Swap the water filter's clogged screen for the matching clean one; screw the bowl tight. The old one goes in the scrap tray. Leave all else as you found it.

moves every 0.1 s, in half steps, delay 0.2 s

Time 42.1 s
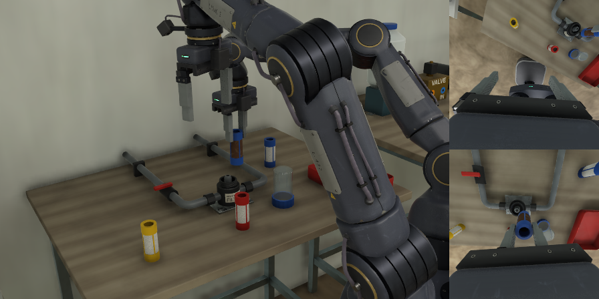C522 R503620552500600500578500563034e581559542 L487578480500600500558500581110e526539415

R609500526500522500500
R609498526500522498500
R611498528500522498500
R611498528500522500500
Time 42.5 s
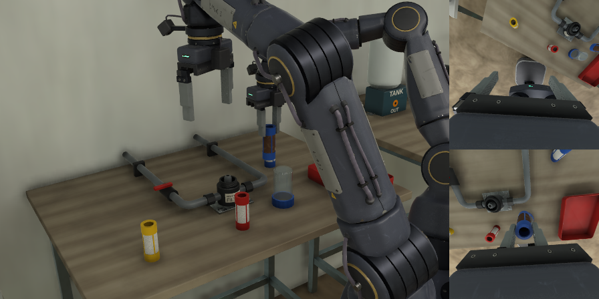C522 R525620558499600500586500551034e601550541 L488577481500600500558500581110e526539415

R611498528500522500500
R611498528500520500500
R609500528500520498500
R607506526500520500500
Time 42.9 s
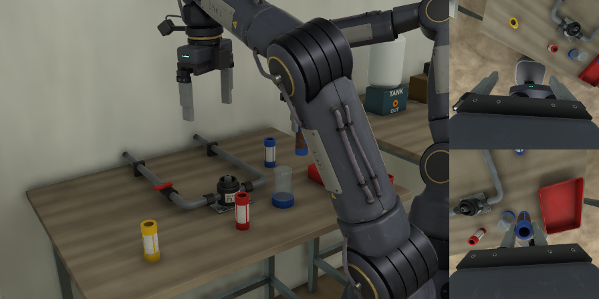C522 R547620564499600500593500536034e618544534 L488577481500600500558500581110e526539415

R603516524500520500500
R584544520500516500500
R560572515500512498500
R532592507
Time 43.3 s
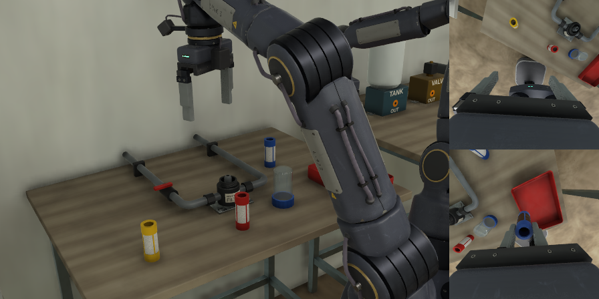C522 R569622569499600500597501522034e629540523 L488577481500600500558500581110e526539415

R514596502
R504582498
R500558498
R500536498
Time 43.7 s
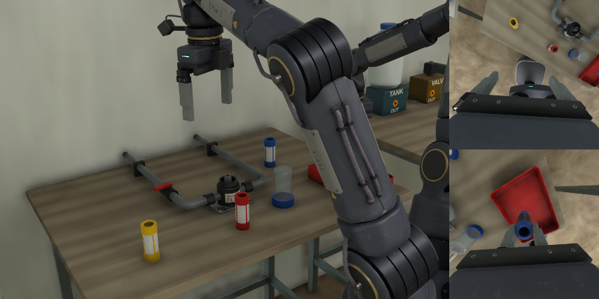C522 R578639572500600500599500517034e628541527 L487577481500600500558500581110e526539415

R502522498
R502510498
R500504498500502500500
hold
